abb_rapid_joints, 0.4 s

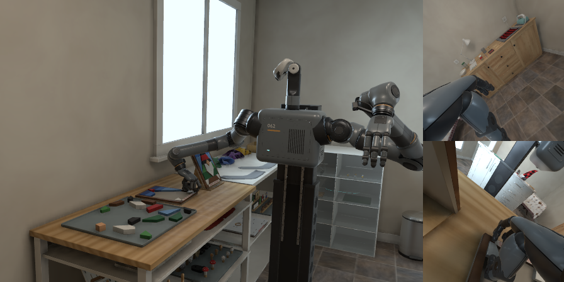R joints -57 36 44 101 91 -104 -130, 12 -552 17, 0 0 -100, 3 100 0, 16, tips 17 24 108, 26 68 109, 6 44 70, -13 41 61. L joints 11 73 23 129 74 -97 34, 480 371 397, 0 0 -100, -100 0 0, 96, tips 17 13 122, 29 -106 123, 6 -107 125, -18 -107 121. Torso joints 705. Base. Camera 1663 439 603, -87 -46 -15, -47 88 3
T_ROB_R: MoveAbsJ [-57.2,35.7,44.2,101.5,91.3,-104.0,-130.1], vmax, fine, tool0;
T_ROB_R: g_MoveTo 16.0;
T_ROB_R: Set_thumb [16.9,23.5,107.5];
T_ROB_R: Set_index [25.9,68.0,109.4];
T_ROB_R: Set_middle [5.6,43.9,69.6];
T_ROB_R: Set_ring [-13.3,41.2,61.4];
T_ROB_L: MoveAbsJ [11.5,72.8,23.0,128.9,74.0,-97.5,33.6], vmax, fine, tool0;
T_ROB_L: g_MoveTo 96.0;
T_ROB_L: Set_thumb [16.9,12.7,121.9];
T_ROB_L: Set_index [29.1,-106.0,123.5];
T_ROB_L: Set_middle [5.6,-106.9,124.6];
T_ROB_L: Set_ring [-18.0,-107.0,121.0];
Set_torso [705.3];
Set_base [0.0,0.0,0.0];

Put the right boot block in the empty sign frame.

T_ROB_R: MoveAbsJ [-57.2,35.9,44.5,101.4,91.9,-104.6,-129.9], vmax, fine, tool0;
T_ROB_R: g_MoveTo 16.7;
T_ROB_R: Set_thumb [16.8,22.8,108.0];
T_ROB_R: Set_index [25.9,70.1,109.4];
T_ROB_R: Set_middle [5.6,43.9,74.6];
T_ROB_R: Set_ring [-13.3,40.2,66.4];
Set_base [0.0,-0.1,0.0];
